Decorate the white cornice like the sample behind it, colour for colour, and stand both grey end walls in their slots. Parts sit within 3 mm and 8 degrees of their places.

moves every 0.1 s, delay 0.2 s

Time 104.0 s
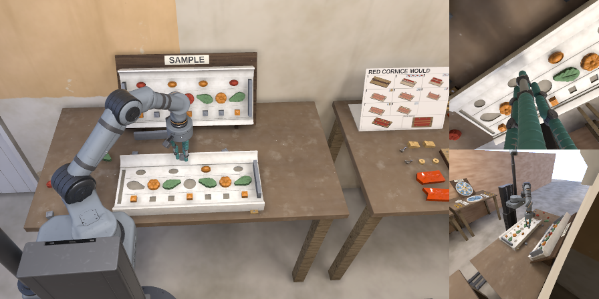C550 R460797493499600500598501522027e423694458

R542500466
R542500466500499499500
R542501466500498499500
R541504467
R541508468500498500500
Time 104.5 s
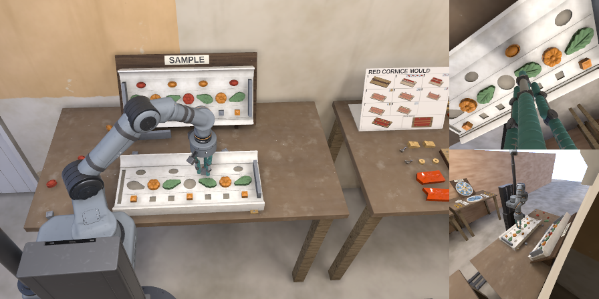C550 R483797474500600500597500525027e438693450

R535514472500498499500
R525521480500498499500
R514522488499498499500
R505519496
R501512500500499499500
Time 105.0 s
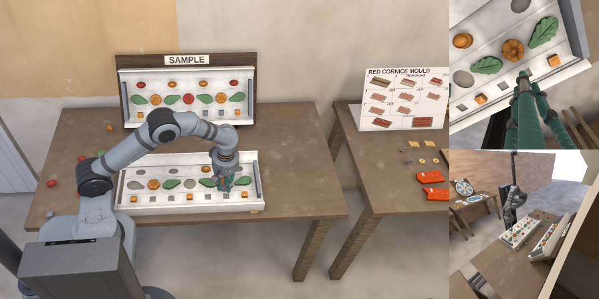C550 R502804459500600500596500529027e454699443

R500505500
R500501500
hold
hold
R500501500
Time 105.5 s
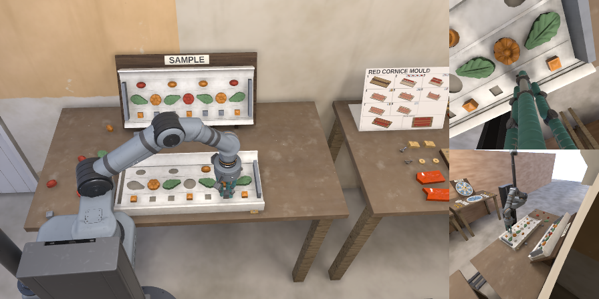C550 R504809457500600499595500530027e457702443

R500503500500500501500
R500505500
R500505500
R500505500
R500504500
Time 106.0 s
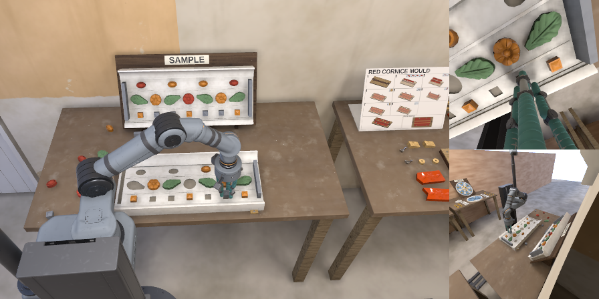C550 R504811458499600499595501530027e458703443

R500504500
R500504500
R499503500
hold
hold
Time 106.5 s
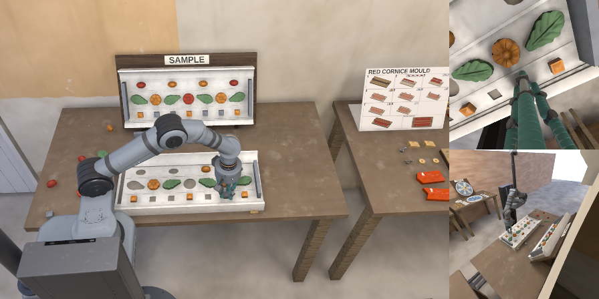C550 R504813457499600499595501530027e458705443

hold
R500500500500499500510
R500500500500499500508
R500500500500500500500
hold
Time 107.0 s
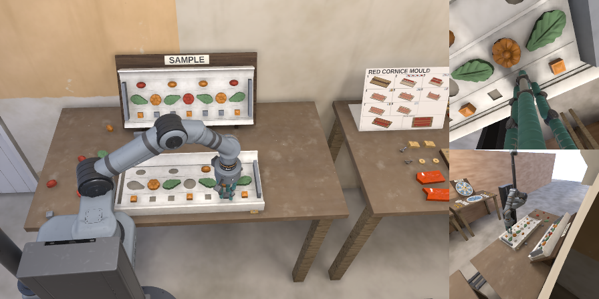C550 R503813458500600499595501531032e458705443

R500499500
R500492500
R498485499500501500500
R491480494500504500500
R482480488500507500507e480485491
R470485480500512500500
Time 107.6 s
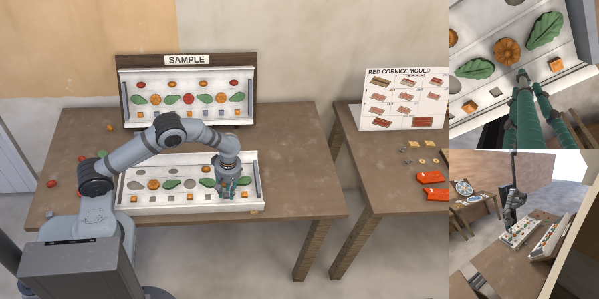C550 R503810457500600499595501530036e457702443

R460492474500515501500
R458497471500516501500
R458500471499516500500
R458501472499517500500
R459503473499517501500
